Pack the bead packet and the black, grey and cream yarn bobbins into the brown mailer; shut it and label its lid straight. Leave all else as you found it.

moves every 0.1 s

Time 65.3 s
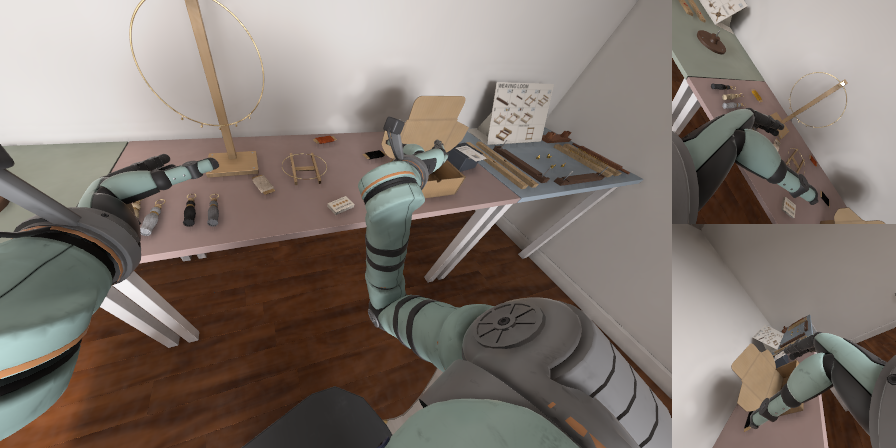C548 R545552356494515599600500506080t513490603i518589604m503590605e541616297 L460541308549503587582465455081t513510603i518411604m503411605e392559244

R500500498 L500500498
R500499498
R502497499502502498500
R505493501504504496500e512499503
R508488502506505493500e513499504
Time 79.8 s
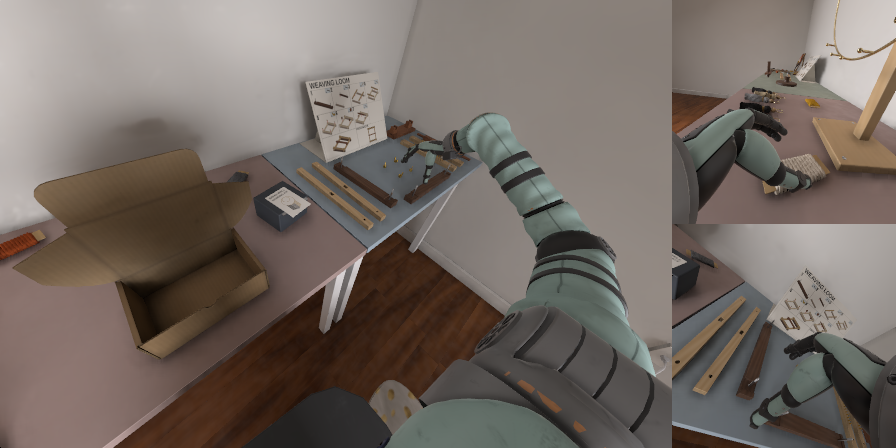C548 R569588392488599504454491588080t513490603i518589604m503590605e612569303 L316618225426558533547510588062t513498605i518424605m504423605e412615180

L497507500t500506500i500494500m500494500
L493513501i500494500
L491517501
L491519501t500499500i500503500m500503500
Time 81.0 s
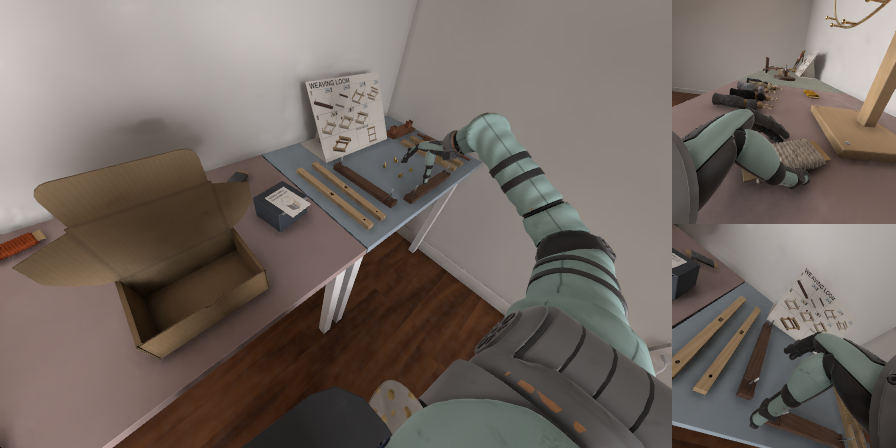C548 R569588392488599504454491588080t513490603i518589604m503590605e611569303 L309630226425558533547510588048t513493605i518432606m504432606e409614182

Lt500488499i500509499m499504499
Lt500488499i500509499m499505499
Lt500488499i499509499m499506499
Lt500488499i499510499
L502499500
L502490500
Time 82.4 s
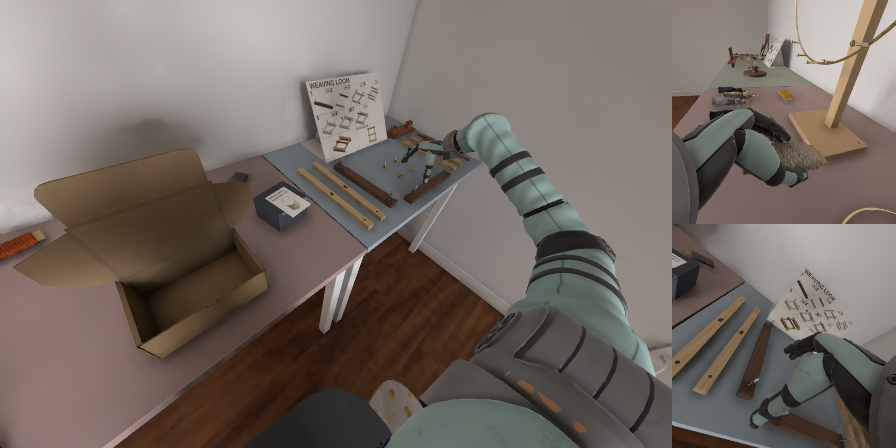C548 R569588392488599504454491588080t513490603i518589604m503590605e612569303 L314608229449566555573500568043t513490604i518437605m503433606e405607171

L520463508499517494500
L522463509498517494500t499488499
L525463511497518494500
L528465513497518495500
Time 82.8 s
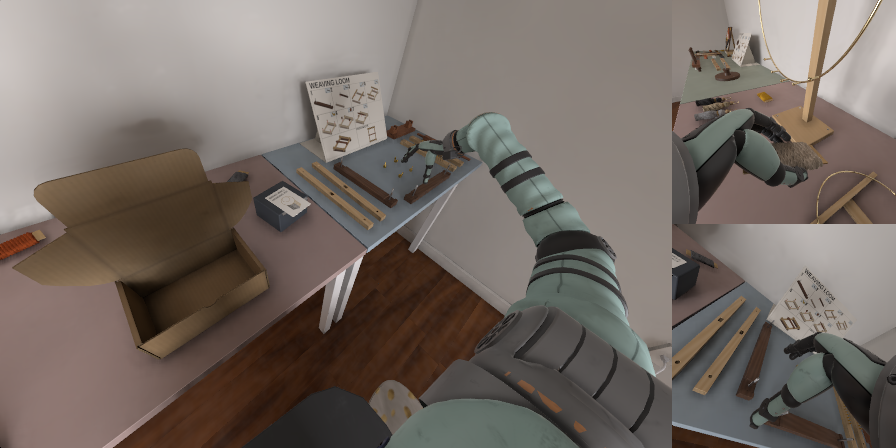C548 R569588392488599504454491588080t513490603i518589604m503590605e612569303 L324592233470572563588495547043t513490604i518437605m503433606e400601168

L530467514496517495500e482480502
L532468515496517496500
L535471517496518497500
L537475518495518497500
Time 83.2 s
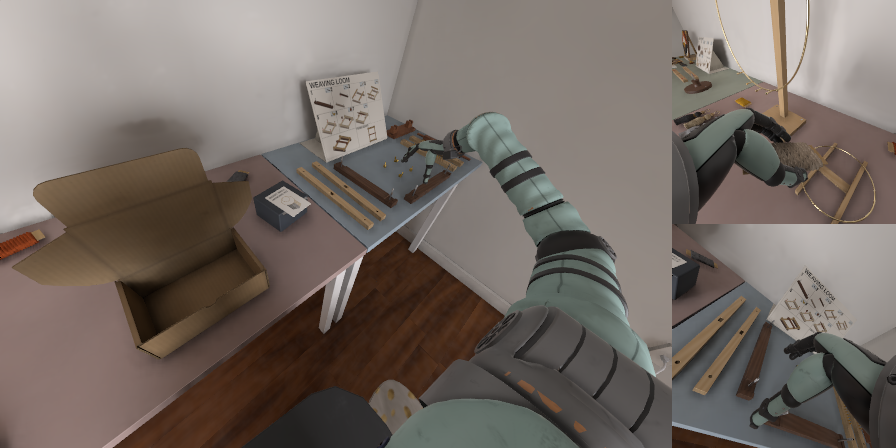C548 R569588392488599504454491588080t513490603i518589604m503590605e612569303 L337581239488576563596493527043t512490604i518437605m503433606e394593167

L539479519495518498500
L541483521496518499500
L542486522496518499500e487483510
L543491524496518500500e488486514
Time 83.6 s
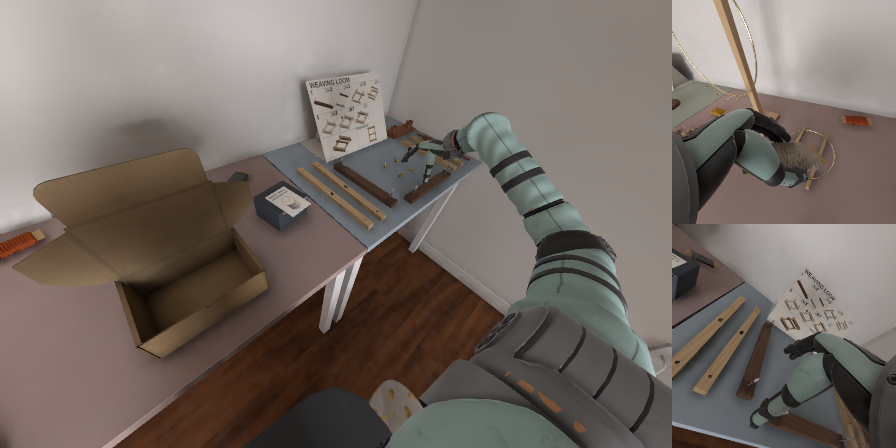C548 R569588392488599504454491588080t513490603i518589604m503590605e612569303 L356572249508582557600492498043t512490604i518437605m503433606e389584167

L544495525496517501500e489489517
L545499526497517501500e491493520
L545503527498517501500e492498524
L545506527498516502500e493503528
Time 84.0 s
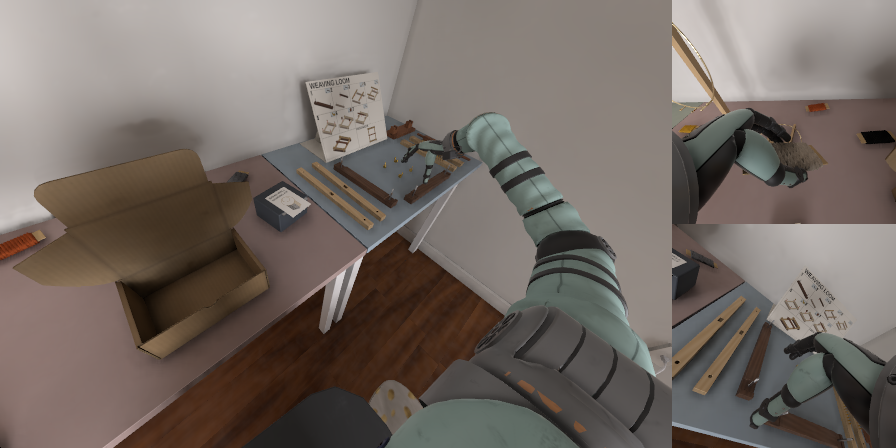C548 R569588392488599504454491588080t513490603i518589604m503590605e612569303 L373572259518585550597494476043t512490605i518437605m503433606e385580172

L544508528499516502500e495507531
L543510529500515502500e498511534
L542512529500515503500e501515538
L542513530500514503500e504519540
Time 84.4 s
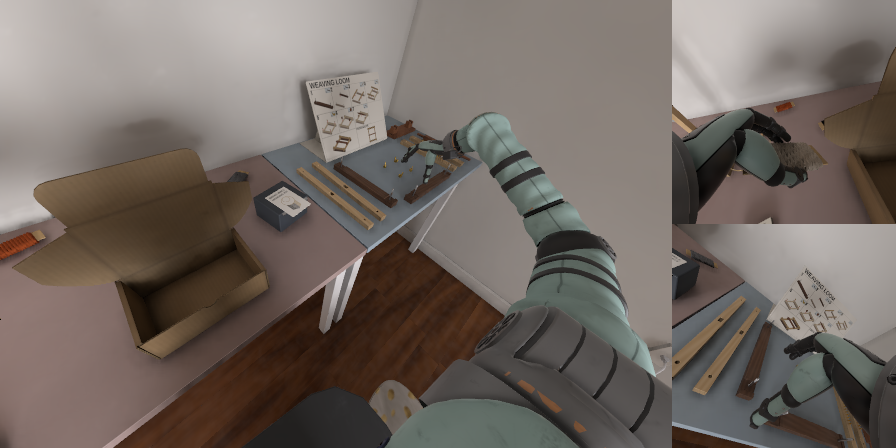C548 R569588392488599504454491588080t513490603i518589604m503590605e612569303 L392577271525587543589497454043t512490605i518437605m503433606e384582184

L542515531501514502500e508522541
L541515531502513502500e512524541
L540516531502512502500e516525540
L540516532502512502500e520525539
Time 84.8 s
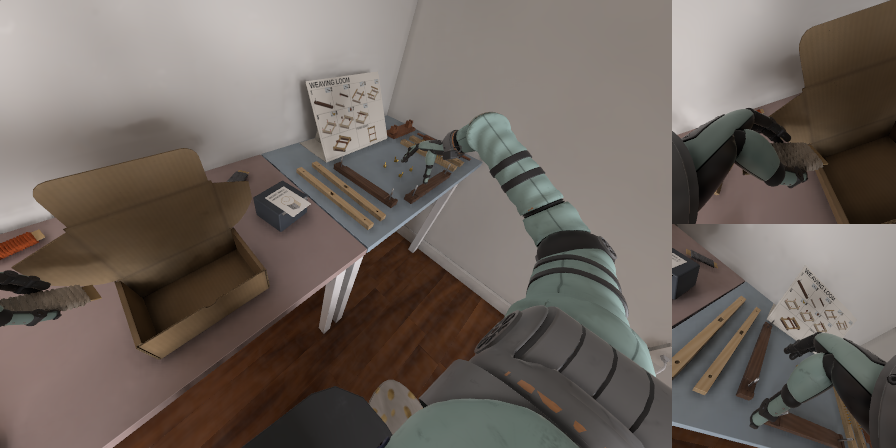C548 R569588391488599504454491588080t513490603i518589604m503590605e612569303 L411585286530588537576501435043t512490605i518437605m503433606e388590200

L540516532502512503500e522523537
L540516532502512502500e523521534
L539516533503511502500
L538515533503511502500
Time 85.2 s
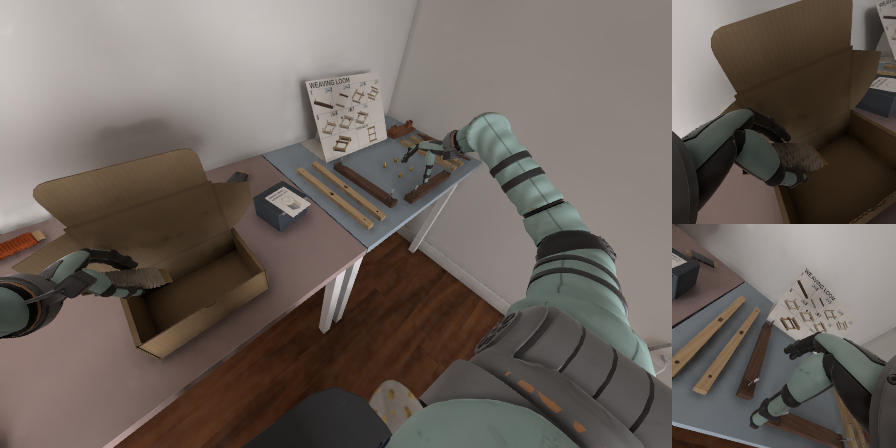C548 R569588391488599504454491588080t513490603i518589604m503590605e612569303 L428592300533588533563505423043t512490605i518437605m503433606e397598214

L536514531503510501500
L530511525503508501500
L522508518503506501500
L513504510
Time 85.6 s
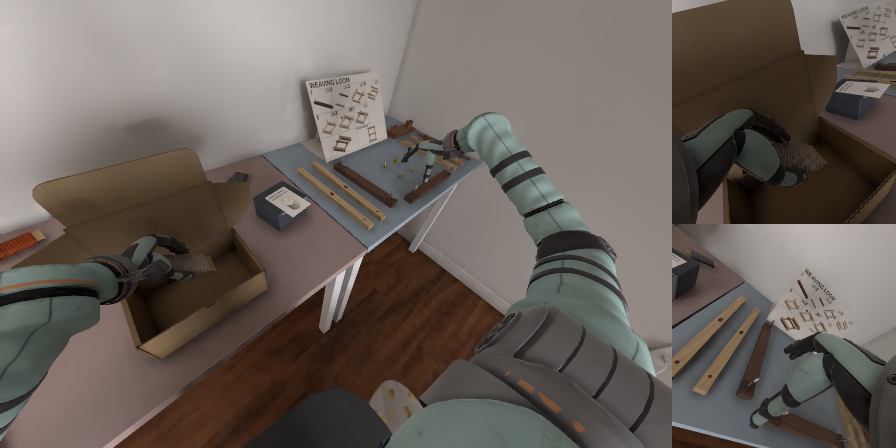C548 R569588391488599504454491588080t513490603i518589604m503590605e612569302 L440598311536588532553509416042t512490605i518439605m503433606e404602223

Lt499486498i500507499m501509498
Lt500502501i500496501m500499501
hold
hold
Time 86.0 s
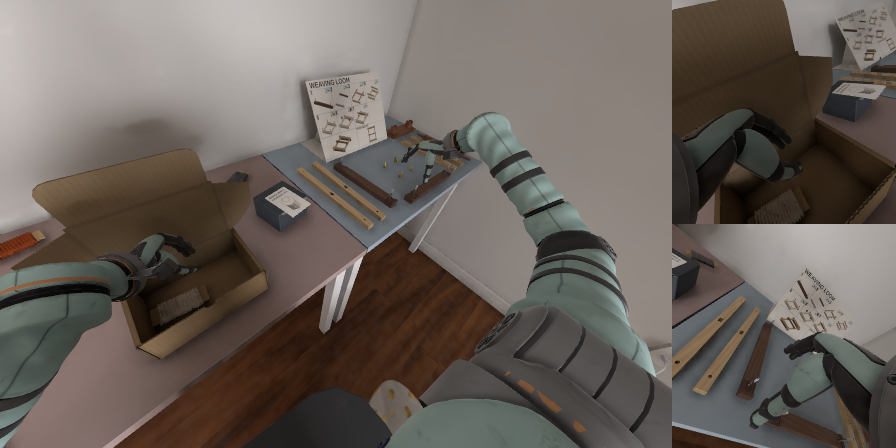C548 R569588391488599504454491588080t513490603i518589604m503590605e612569302 L441598312536587532552510415030t512481604i517440605m504439605e404602223

hold
L498507497498499502500
L495515494497498505500t501506500i500495500m500495500
L493519492496498506500t501511500i500489500m500489500
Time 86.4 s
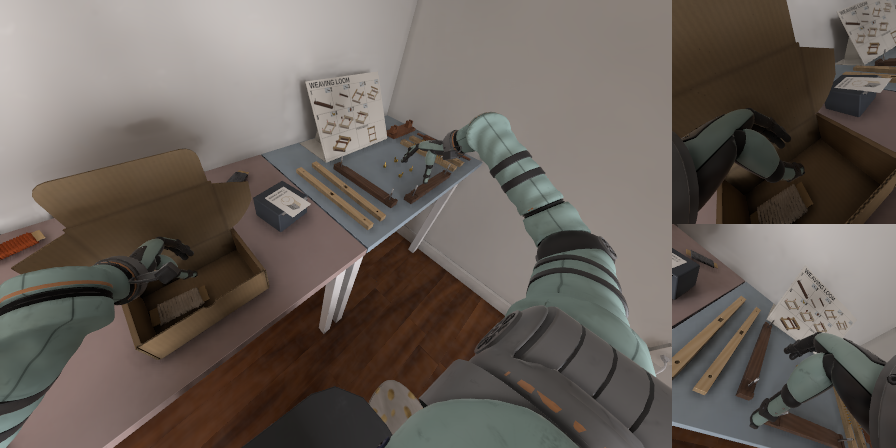C548 R569588391488599504454491588080t513490603i518589604m503590605e612569302 L440601311534589531553509416033t512483605i517438606m504438606e404603221

L493520492495497506500t500516500i500485500m500485500
L492521493495497506500t500514500i500486500m500486500
L492522493495497506500
L493521492495497507500t500504499
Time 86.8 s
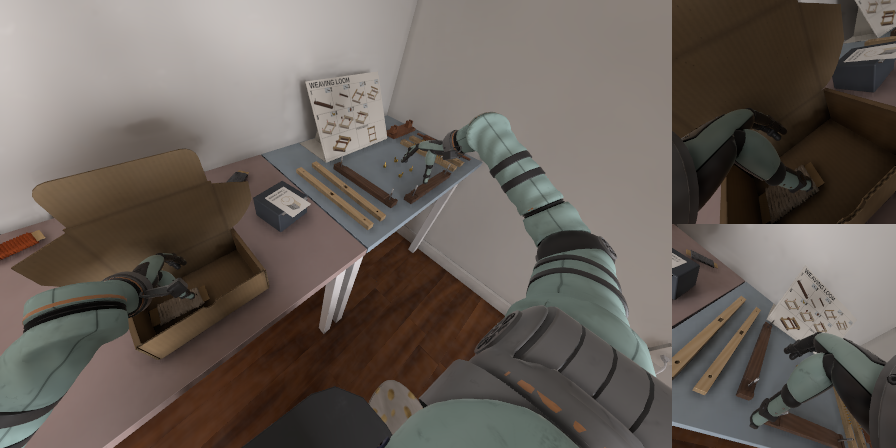C548 R569588391488599504454491588080t513490603i518589604m503590605e612569302 L435611307523594526556508418068t513501605i518420606m504421606e404605218

L494521492495498506500
L495520494496498505500
L497518497
L500518498499499501500
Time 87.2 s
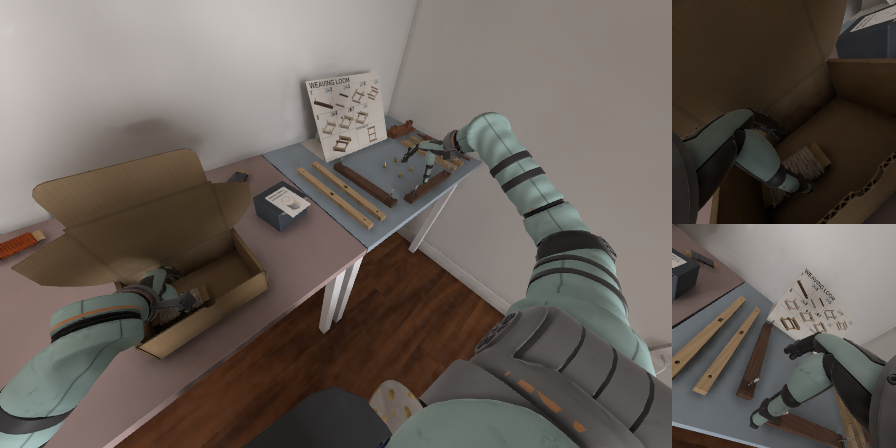C548 R569588391488599504454491588080t513490603i518589604m503590605e612569302 L432621305516596521558508419070t513502604i518419606m504419606e405607214

L501517498499500501500
L501516499
L501514500
L501509499
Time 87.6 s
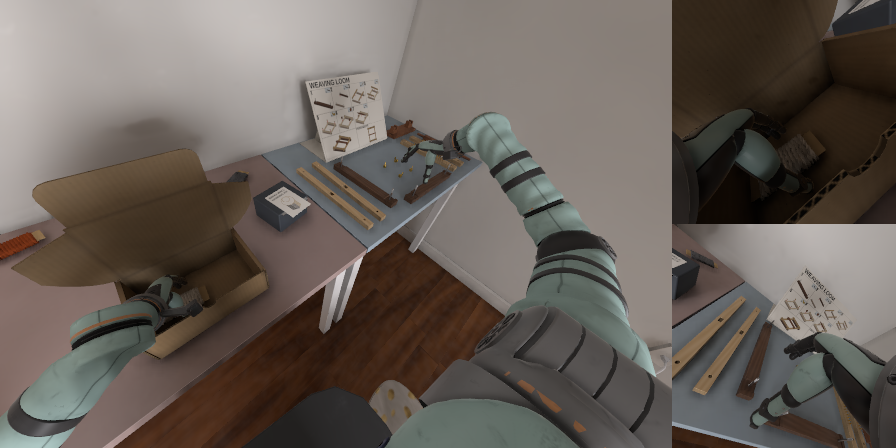C548 R569588391488599504454491588080t513490603i518589604m503590605e612569303 L431628305515597520558508419070t513502604i518419606m504419606e406608212

L502502499
hold
Lt500496501i500501500m500502500
Lt500490500i500507499m500508499
